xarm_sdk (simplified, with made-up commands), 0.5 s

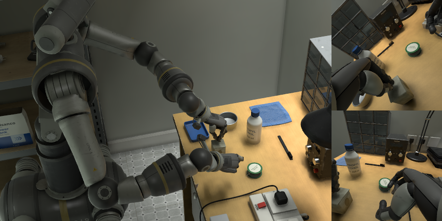R 616 -302 101, 11 58 -81, 98 -19 0, 19, tips 14 17 91, 14 61 92, 5 37 62, -9 33 55, -18 32 50. L 619 -171 86, 1 -6 -100, -100 1 -1, 0, tips 12 -36 104, 19 -42 106, 4 -43 105, -8 -35 48, -18 -34 44. Camera 263 -1421 1352, 10 75 -65, 98 -19 -6
right.set_servo_cartesian([615.9, -302.5, 101.5, 179.8, -36.1, 79.2])
right.set_gripper_position(202)
right.move_thumb(13.9, 17.4, 90.6)
right.move_index(13.7, 61.5, 91.5)
right.move_middle(5.1, 36.9, 62.2)
right.move_ring(-8.5, 33.4, 55.2)
right.move_little(-18.1, 32.5, 50.3)
left.set_servo_cartesian([618.6, -170.7, 86.4, -179.7, -3.2, -90.3])
left.set_gripper_position(0)
left.move_thumb(11.9, -35.7, 103.8)
left.move_index(19.1, -42.1, 105.5)
left.move_middle(4.2, -43.0, 104.8)
left.move_ring(-8.0, -34.7, 48.2)
left.move_little(-18.2, -34.4, 43.8)

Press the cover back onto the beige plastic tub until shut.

right.set_servo_cartesian([615.7, -302.3, 101.0, 179.8, -36.1, 79.2])
right.set_gripper_position(439)
right.move_thumb(12.5, 2.6, 98.5)
right.move_index(12.1, 76.3, 99.4)
right.move_middle(5.1, 36.5, 62.0)
right.move_ring(-8.6, 33.4, 55.0)
right.move_little(-17.9, 32.4, 50.4)
left.set_servo_cartesian([593.3, -124.1, 136.6, -168.8, -8.3, -91.0])
left.set_gripper_position(648)
left.move_thumb(12.0, -3.0, 104.4)
left.move_index(20.4, -75.6, 105.4)
left.move_middle(5.6, -76.7, 105.0)
left.move_ring(-8.0, -33.8, 54.8)
left.move_little(-17.3, -32.3, 50.4)
